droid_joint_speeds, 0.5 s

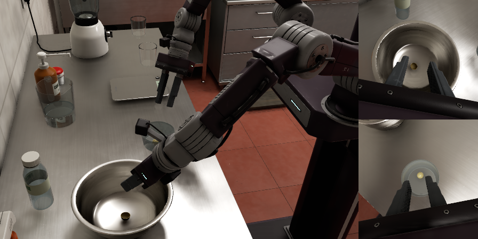R joints 6 37 118 82 28 48, 490 -111 140, 36 43 -83, 76 -65 0, 30. L joints 21 58 65 48 52 82, 626 244 172, 41 -46 -78, -74 -67 0, 40. Torso joints 799. Camera 672 862 786, -19 -79 -59, -98 21 2

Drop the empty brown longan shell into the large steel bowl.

done
